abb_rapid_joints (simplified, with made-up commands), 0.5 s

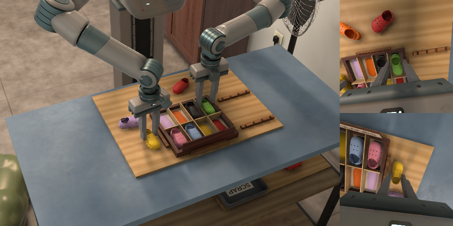R joints 108 42 -125 94 -78 66 42, 641 -308 39, 0 0 -100, 7 -100 0, 34. L joints 90 9 -94 90 -90 85 -102, 590 -54 54, 0 0 -100, 4 100 0, 46. Torso joints 651. Base. Camera 1600 -783 1118, -64 37 -68, 47 88 4
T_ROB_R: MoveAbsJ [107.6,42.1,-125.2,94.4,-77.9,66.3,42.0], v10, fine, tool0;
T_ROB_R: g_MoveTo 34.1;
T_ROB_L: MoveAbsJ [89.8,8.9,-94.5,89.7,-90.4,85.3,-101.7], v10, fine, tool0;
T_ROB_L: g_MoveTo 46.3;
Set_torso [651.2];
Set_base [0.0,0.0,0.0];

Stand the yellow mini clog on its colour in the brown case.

T_ROB_R: MoveAbsJ [111.2,42.3,-125.0,94.8,-75.2,68.9,41.2], v30, fine, tool0;
T_ROB_R: g_MoveTo 28.2;
T_ROB_L: MoveAbsJ [91.2,9.2,-93.6,91.8,-89.1,86.5,-104.5], v20, fine, tool0;
T_ROB_L: g_MoveTo 46.1;
Set_base [-0.1,0.0,0.0];
